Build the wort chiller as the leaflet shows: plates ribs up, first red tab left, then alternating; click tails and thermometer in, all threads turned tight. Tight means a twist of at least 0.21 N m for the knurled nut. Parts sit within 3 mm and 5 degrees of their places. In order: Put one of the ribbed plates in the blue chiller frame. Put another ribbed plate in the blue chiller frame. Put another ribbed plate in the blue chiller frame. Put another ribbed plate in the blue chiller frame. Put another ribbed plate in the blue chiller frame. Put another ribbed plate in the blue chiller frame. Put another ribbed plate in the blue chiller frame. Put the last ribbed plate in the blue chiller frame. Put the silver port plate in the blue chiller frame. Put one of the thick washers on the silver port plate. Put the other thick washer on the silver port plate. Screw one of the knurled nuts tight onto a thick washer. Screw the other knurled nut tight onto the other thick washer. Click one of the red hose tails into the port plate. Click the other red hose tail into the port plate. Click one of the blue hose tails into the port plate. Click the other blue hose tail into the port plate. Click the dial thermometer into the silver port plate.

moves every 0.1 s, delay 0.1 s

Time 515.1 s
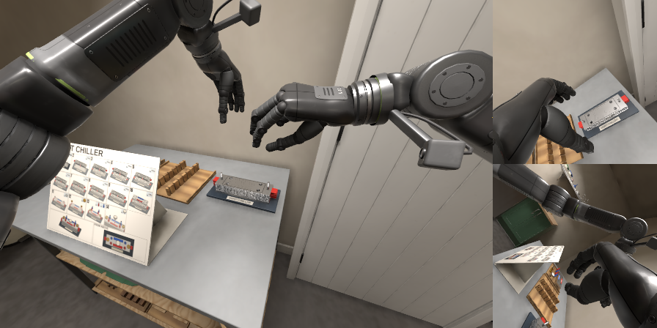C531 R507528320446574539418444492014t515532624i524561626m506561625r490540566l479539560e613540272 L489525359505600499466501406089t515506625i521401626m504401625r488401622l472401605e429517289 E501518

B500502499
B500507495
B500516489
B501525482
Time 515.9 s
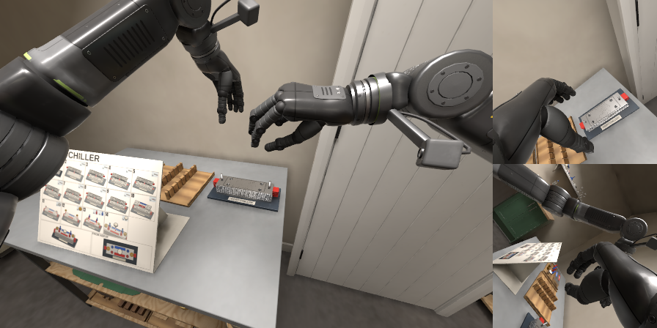C531 R506528320446574539418444492014t515532624i524561626m506561625r490540566l479539560e614539274 L488525359505600499466501406089t515506625i521401626m504401625r488401622l472401605e429517288 E501518

B503560458
B503566454
B503570452
B504573450
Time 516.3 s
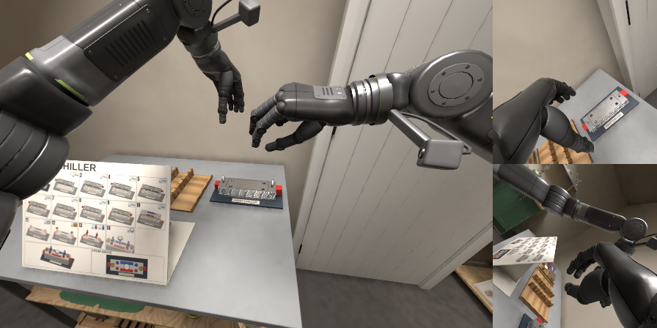C531 R506528320445574539418444492014t515532624i524561626m506561625r490540566l479539560e615540274 L489525359505600499466501406089t515506625i521401626m504401625r488401622l472401605e430517288 E501518

B504574448
B505576447
B504576447
B504575449
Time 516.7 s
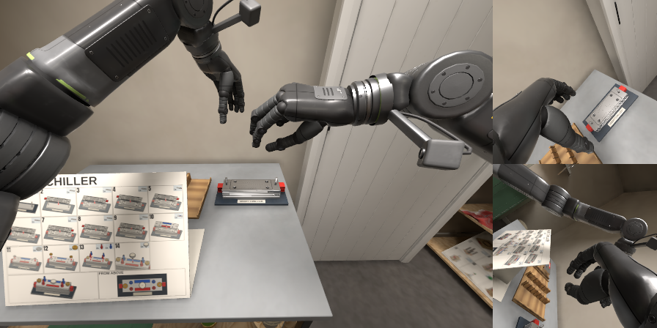C531 R507528320446574539418444492014t515532624i524561626m506561625r490540566l479539560e616540274 L489525359505600499466501406089t515506625i521401626m504401625r488401622l472401605e431517288 E501518

R498499499 B504571451
B504568453
B503563455
B503558459
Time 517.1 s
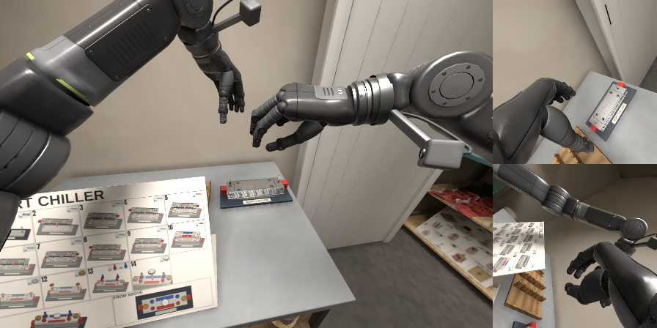C531 R507528320446574539418444492014t515532624i524561626m506561625r490540566l479539560e616540274 L489525359505600499466501406089t515506625i521401626m504401625r488401622l472401605e431517288 E501518

B503553464
B502546469
B501538474
B500529479
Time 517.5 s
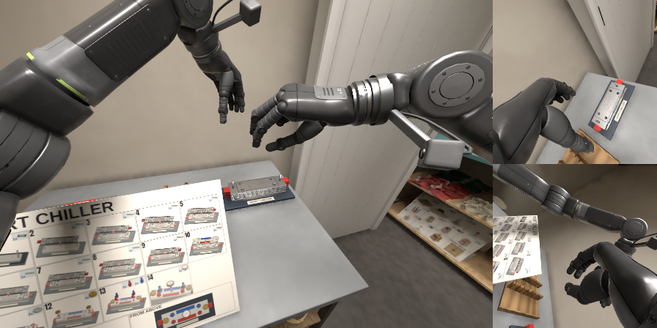C531 R507528320446575539417444492014t515532624i524561626m506561625r490540566l479539560e615540273 L489525359505600499466501406089t515506625i521401626m504401625r488401622l472401605e431517289 E501518

B500521485
B500512491
hold
hold
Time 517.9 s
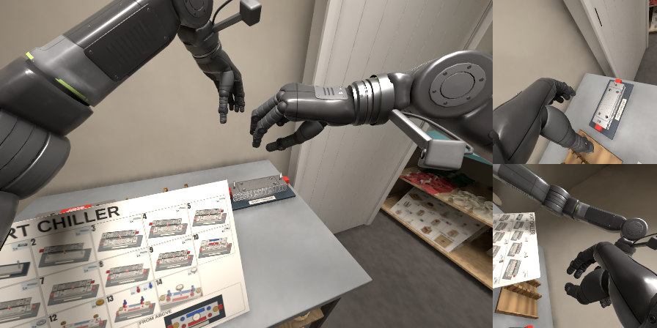C531 R507528320446574539417444492014t515532624i524561626m506561625r490540566l479539560e614540272 L489525359505600499466501406089t515506625i521401626m504401625r488401622l472401605e430517289 E501518

hold
hold
hold
hold
